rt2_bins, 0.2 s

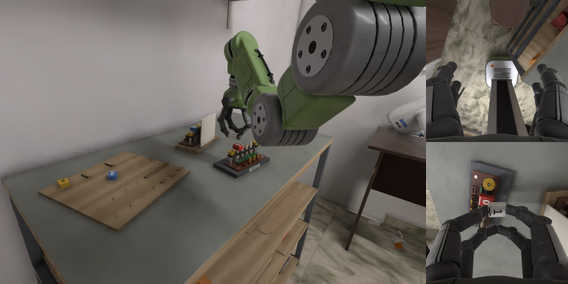R 215 -600 114, -3 -10 -100, 94 -35 1, 21, tips 18 -18 145, 18 19 145, -18 5 141, -18 -5 141. L 452 78 190, 0 0 -100, 0 -100 0, 126, tips 18 74 147, 18 -74 147, -18 -74 147, -18 74 147. Base. Camera 190 102 357, 13 -92 -37, -99 -16 6

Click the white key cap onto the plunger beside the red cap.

0 109 124 123 129 128 94 243 128 128 128 128 128 128 128 128 128 128 128 128 128 128 128 128 128 128 0 128 128 128 128 128 128 128 128 128 128 128 128 128 128 128
